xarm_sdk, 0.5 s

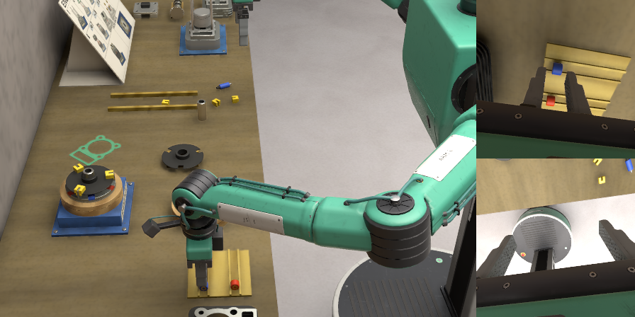R 533 -223 299, 0 0 -100, 0 -100 0, 110. L 661 345 52, 0 -1 -100, -4 -100 1, 26. Camera 656 1341 1082, -6 -80 -60, -100 8 -1
right.set_servo_cartesian([533.4, -223.4, 298.9, -180.0, 0.1, 0.0])
right.set_gripper_position(850)
left.set_servo_cartesian([661.1, 344.7, 51.7, 179.6, 0.0, -2.4])
left.set_gripper_position(200)

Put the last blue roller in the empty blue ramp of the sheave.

right.set_servo_cartesian([533.1, -223.3, 299.0, -180.0, 0.0, 0.0])
left.set_servo_cartesian([661.0, 342.5, 50.6, 179.7, -0.1, -2.3])
